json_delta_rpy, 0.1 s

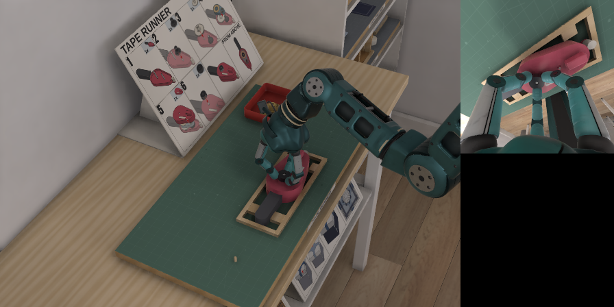R 497 30 72, -1 0 -100, -74 -68 1, 21, tips 0 -19 151, 15 9 152, -18 10 152. Camera -172 821 1098, 53 -50 -68, -71 -70 -3

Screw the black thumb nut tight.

{"arm": {"position": {"x": -0.3, "y": -0.2, "z": -0.1}, "rotation": {"roll": 0.1, "pitch": -0.1, "yaw": -5.7}, "grip": 0.04, "thumb": {"thumb_x": 0.0, "thumb_y": -5.1, "thumb_z": 2.7}, "index": {"index_x": 6.0, "index_y": 3.5, "index_z": 4.0}, "middle": {"middle_x": -6.4, "middle_y": 3.7, "middle_z": 4.1}}}
